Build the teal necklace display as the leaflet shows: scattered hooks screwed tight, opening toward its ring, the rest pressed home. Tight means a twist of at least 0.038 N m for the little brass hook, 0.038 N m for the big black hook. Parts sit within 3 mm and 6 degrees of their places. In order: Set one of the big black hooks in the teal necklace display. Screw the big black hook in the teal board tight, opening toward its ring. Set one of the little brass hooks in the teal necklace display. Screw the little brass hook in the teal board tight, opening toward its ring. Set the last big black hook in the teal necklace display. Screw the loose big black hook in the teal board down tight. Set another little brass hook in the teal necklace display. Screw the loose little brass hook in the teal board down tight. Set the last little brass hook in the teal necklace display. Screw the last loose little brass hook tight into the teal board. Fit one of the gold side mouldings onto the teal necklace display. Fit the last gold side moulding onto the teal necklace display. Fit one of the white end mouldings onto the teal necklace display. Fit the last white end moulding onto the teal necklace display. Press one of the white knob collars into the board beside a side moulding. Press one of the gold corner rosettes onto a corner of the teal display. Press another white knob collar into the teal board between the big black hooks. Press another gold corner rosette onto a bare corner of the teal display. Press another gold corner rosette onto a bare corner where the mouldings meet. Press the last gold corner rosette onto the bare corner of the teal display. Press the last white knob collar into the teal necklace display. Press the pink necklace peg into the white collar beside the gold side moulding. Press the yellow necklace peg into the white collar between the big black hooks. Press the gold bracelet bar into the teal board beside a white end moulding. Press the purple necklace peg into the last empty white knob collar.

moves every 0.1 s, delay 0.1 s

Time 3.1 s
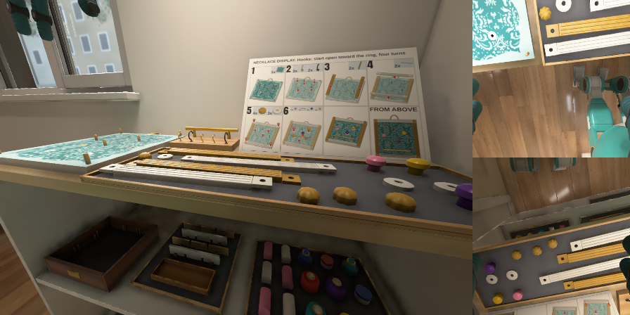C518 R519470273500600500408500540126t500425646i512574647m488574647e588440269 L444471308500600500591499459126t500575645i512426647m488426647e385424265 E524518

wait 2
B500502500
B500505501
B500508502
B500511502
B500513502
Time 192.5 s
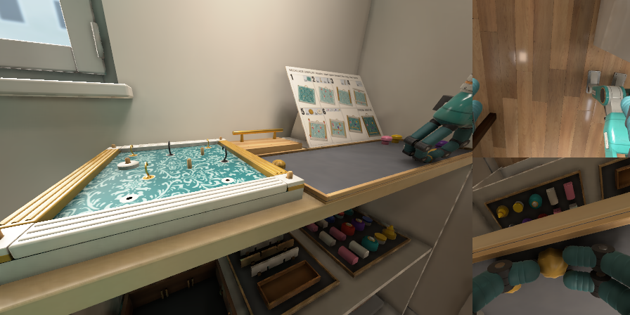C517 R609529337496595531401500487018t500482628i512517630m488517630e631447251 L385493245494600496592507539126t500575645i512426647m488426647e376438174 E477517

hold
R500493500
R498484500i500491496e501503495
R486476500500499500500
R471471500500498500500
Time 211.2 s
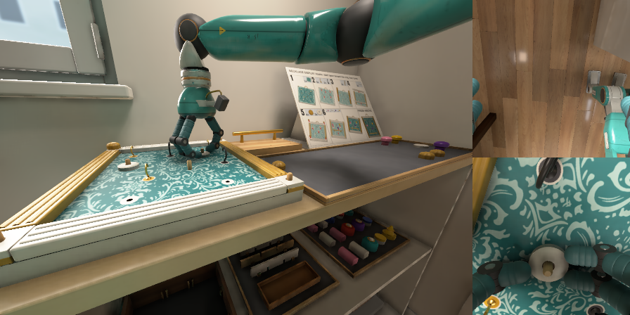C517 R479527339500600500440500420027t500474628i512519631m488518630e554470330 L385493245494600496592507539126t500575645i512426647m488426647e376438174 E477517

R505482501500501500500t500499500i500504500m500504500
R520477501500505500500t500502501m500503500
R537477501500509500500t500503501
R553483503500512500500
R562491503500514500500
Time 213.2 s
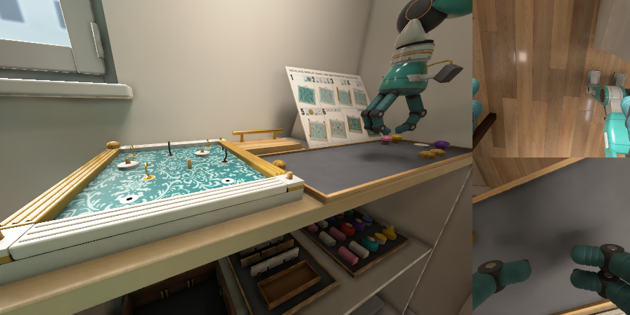C517 R595515343500600500400500493032t500475629i512524631m488523631e624440277 L385493245494600496592507539126t500575645i512426647m488426647e376438174 E477517

R550511502500511499500
R535512502500508499500
R522511501500506499500
R510507501
hold
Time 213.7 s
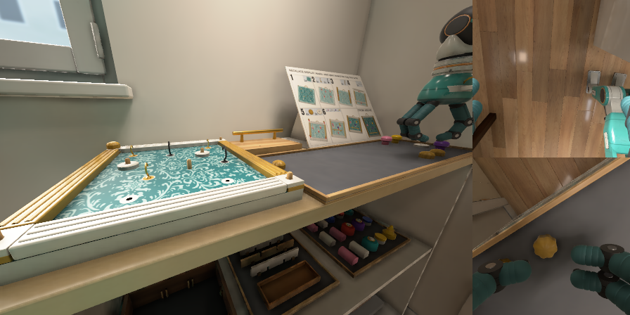C517 R618521344500600499401500512032t500475629i512524631m488523631e624438274 L385493245494600496592507539126t500575645i512426647m488426647e376438174 E477517

hold
hold
R500505499501500501500
R500511499
R500515499
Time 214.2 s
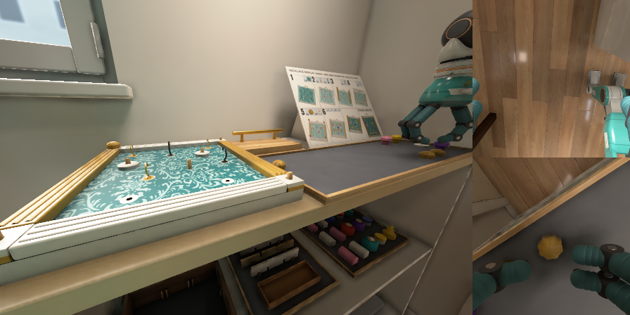C517 R619522344500600500401500512032t500475629i512524631m488523631e624438274 L385493245494600496592507539126t500575645i512426647m488426647e376438174 E477517

R499516500
R500513500
R500510500
hold
hold
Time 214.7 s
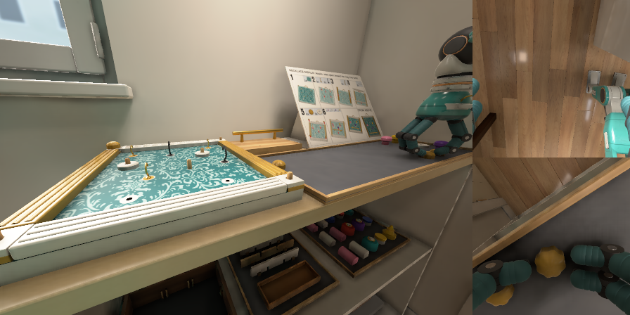C517 R619529344500600500401500512032t500475629i512524631m488523631e624440276 L385493245494600496592507539126t500575645i512426647m488426647e376438174 E477517

R500500500
Rt500509500i500491500m500492500
Rt500502500i500499500m500499500
Rt500505498i500496498m500496498
Rt500502500i500495500m500495500
Ri500495500m500495500
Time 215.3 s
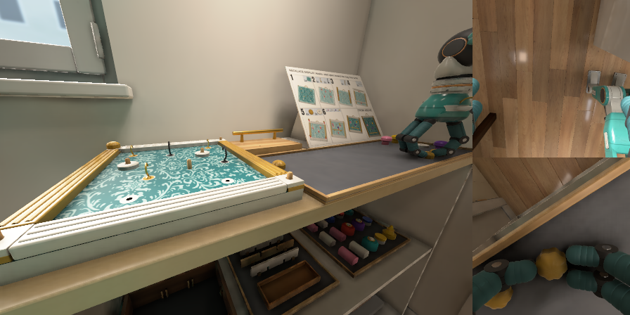C517 R619530344500600500401500512025t500479629i512520631m488520630e624440276 L385493245494600496592507539126t500575645i512426647m488426647e376438174 E477517

Rt500502501
Rt500499500
Rt500503498i500497498m500497498
Rt500507496i500493497m500494497
Rt500510494i500492495m500492495
Rt500510495i500492496m500492496
Rt500511495i500490496m500490496
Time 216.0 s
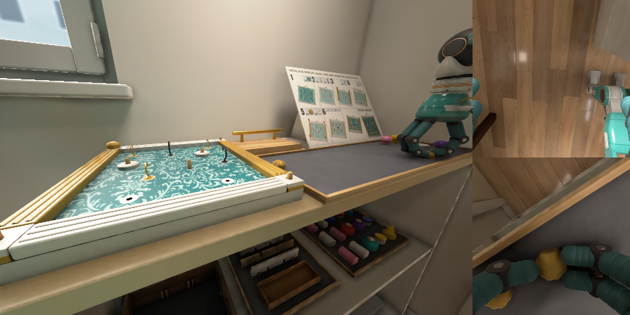C517 R619530344500600500401500512018t500481629i512516630m488516630e624440276 L385493245494600496592507539126t500575645i512426647m488426647e376438174 E477517

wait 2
R500493500t500511494i500490495
R497484500500499500500
R485476502500497500500e502499494
R470472505500494500500
R454476508500492500500
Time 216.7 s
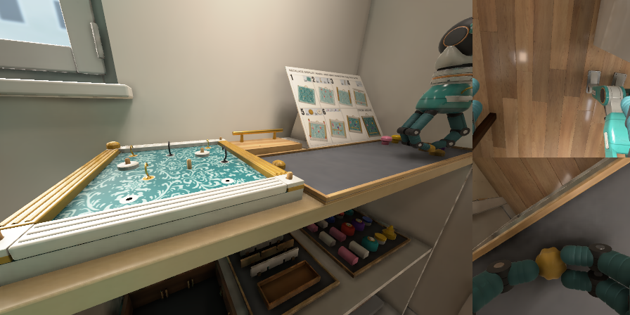C517 R616524344500600500401500510018t500481629i512516631m488516631e624439274 L385493245494600496592507539126t500575645i512426647m488426647e376438174 E477517

R443485509500490500500
R438493510500489500500
R437498510500489500500
R437500510500490500500
R437500511500490500500
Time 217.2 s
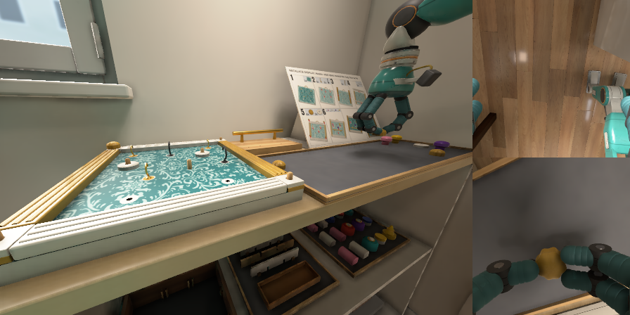C517 R586516349500600501400500491018t500481629i512516631m488516631e621443285 L385493245494600496592507539126t500575645i512426647m488426647e376438174 E477517

R437501511499490501500
R436501510500489501500e473521541
R437500510500489500500e466517541
R437500510500490500500
R437501510500490500500
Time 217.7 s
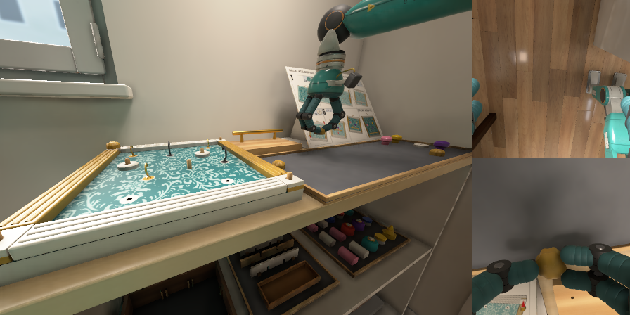C517 R551516355500600500404500472018t500481629i512516631m488516631e608454307 L385493245494600496592507539126t500575645i512426647m488426647e376438174 E477517

R437500510500490501500
R437500510500490501500
R437500510501489500500
R437500510501489500500
R437500510500490500500
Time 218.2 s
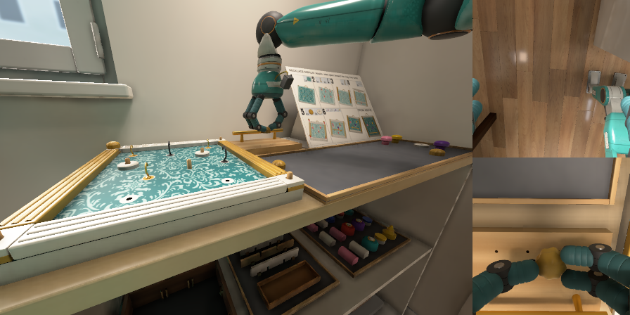C517 R520516361500600500410500456018t500481629i512516631m488516631e582462325 L385493245494600496592507539126t500575645i512426647m488426647e376438174 E477517

R443501509500491500500
R451500507501492500500
R464500505501494501500
R477500504501496501500
R489500502
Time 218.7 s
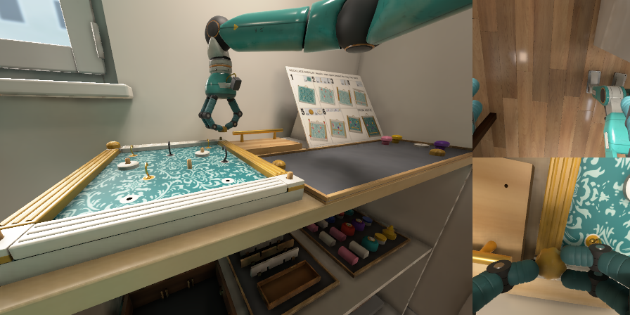C517 R490516366500600500420500440018t500481629i512516631m488516631e554465330 L385493245494600496592507539126t500575645i512426647m488426647e376438174 E477517

hold
hold
hold
hold
R502503507
